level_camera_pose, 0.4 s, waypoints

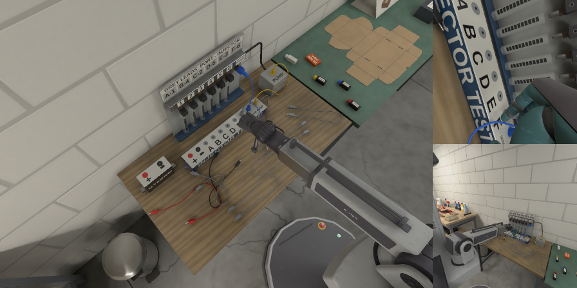R 139 1071 597, 32 85 41, -83 5 55, 13, tips 15 26 122, 15 72 123, 7 36 85, -9 31 78, -18 32 68. Base. Camera 1949, -2 90 43, 100 2 0
R535768399532585541417505555013t500500500i500500500m500500500r500500500l500500500 B500500500

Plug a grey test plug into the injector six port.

R549769392509600502406507534013i500499500m500500502r500500499l500500501
